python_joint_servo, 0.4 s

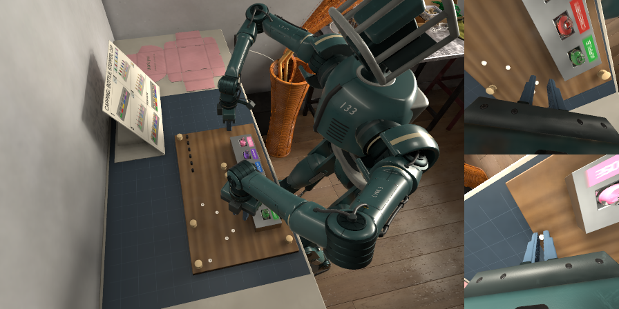R joints 103 60 -123 120 -95 68 -110, 378 -264 31, 0 0 -100, 20 98 0, 9. L joints 109 37 -119 108 -80 69 -69, 431 156 84, -1 0 -100, -72 69 0, 24. Torso joints 369. Base. Camera 551 572 914, -14 -61 -78, -98 22 0
right.servo_j([1.806, 1.051, -2.149, 2.087, -1.652, 1.194, -1.921])
right.gripper.move(0.009)
left.servo_j([1.896, 0.652, -2.081, 1.886, -1.402, 1.206, -1.204])
left.gripper.move(0.024)
torso.move(0.369)
base.move(0.000, 0.000, 0.000)

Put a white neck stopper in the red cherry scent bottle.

right.servo_j([1.864, 0.918, -2.050, 2.158, -1.552, 1.275, -1.743])
right.gripper.move(0.007)
left.servo_j([1.844, 0.669, -2.078, 1.783, -1.419, 1.203, -1.574])
